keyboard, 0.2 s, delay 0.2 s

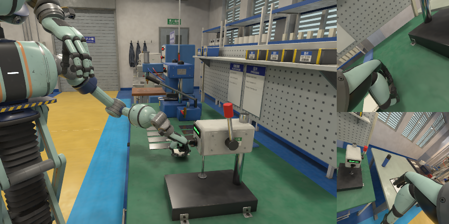R -243 52 561, 0 100 0, 81 0 -59, 96, tips 15 -12 123, 21 106 124, 4 106 125, -13 107 122. L 61 507 954, 0 100 0, -99 -1 -15, 5, tips 19 -32 106, 18 -60 108, 6 -44 71, -10 -40 63. Camera 538, 0 27 96, 100 -1 0

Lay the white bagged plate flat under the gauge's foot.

L> d1 r10 s1 x5
